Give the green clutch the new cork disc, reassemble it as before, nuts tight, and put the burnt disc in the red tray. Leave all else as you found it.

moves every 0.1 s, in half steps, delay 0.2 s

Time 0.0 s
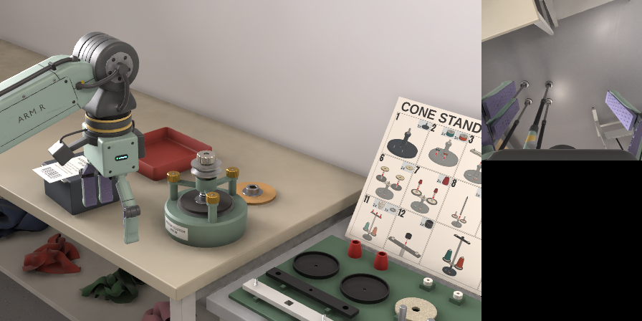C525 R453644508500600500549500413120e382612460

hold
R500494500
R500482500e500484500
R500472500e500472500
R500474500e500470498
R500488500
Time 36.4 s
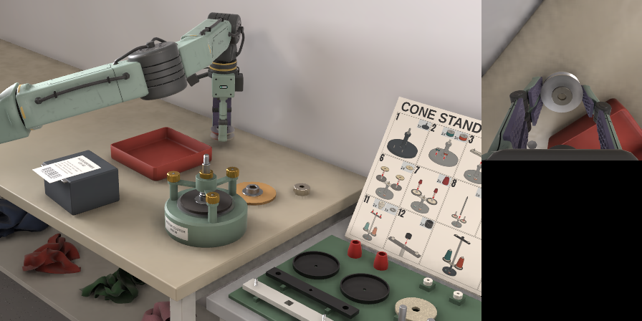C525 R489683693500600500505500400056e460619607

R500510500e500502500
R500502500e500500498
hold
hold
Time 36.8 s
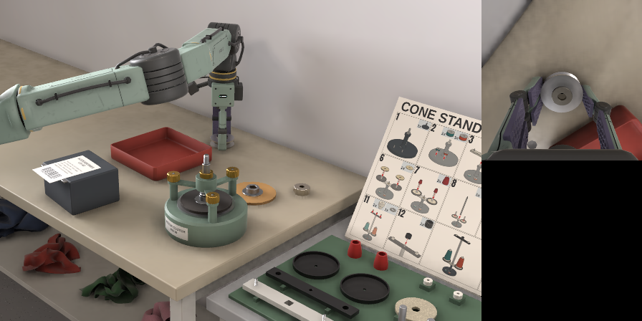C525 R489688693500600500504500400056e461621607

R500500500500500500516
hold
hold
hold
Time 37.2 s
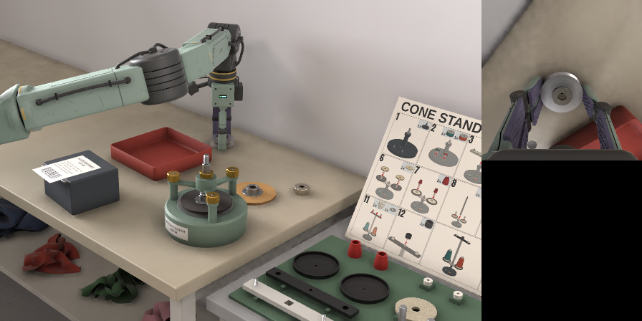C525 R489688693500600500505500400057e461621607

hold
hold
R500498500
R500488500
R500474500
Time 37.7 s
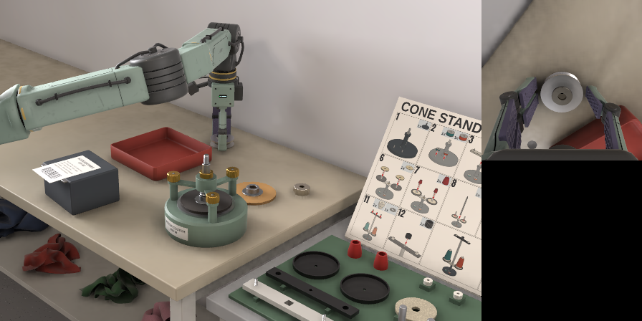C525 R489688693500600500504500400073e461621607

R500454500
R500434500500500500465
R500414498500506500500e486454502
R499406494500512500500
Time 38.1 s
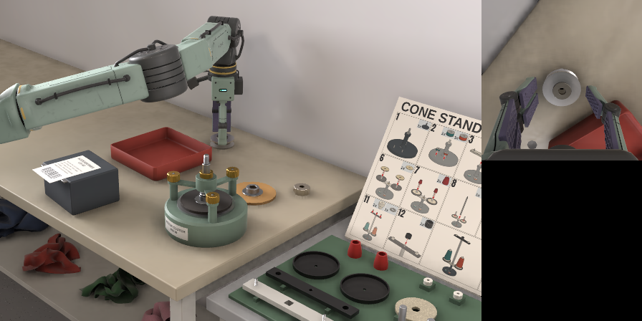C525 R489682693500600500505500400073e460619607

R501402476500524500500
R504414453500534500500
R507436425500546500500e500476434
R508460400500556502500
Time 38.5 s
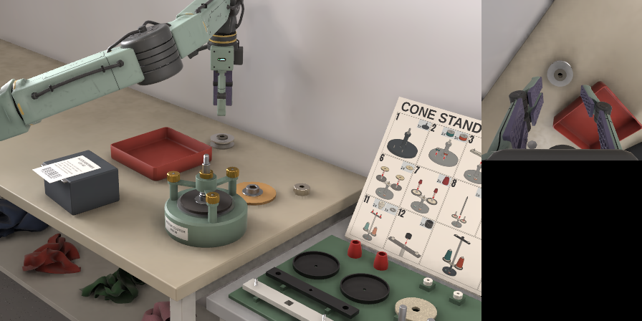C525 R489663691500600500495500400053e457609606

R510486388500564502500
R510496384498570502500e495502394
R509500382498572502500e491508394
R511502382500572502500e479496398
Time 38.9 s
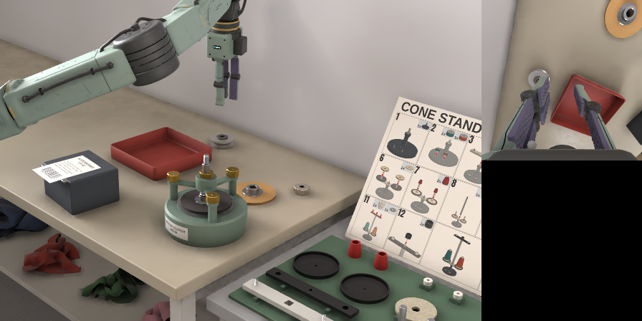C525 R491653671501600501457501410038e457604588

R509502382498572502500e475506400
R509502382498572500500e474516405
R509502382498572500500e466508409
R509502380500570502500e455492413
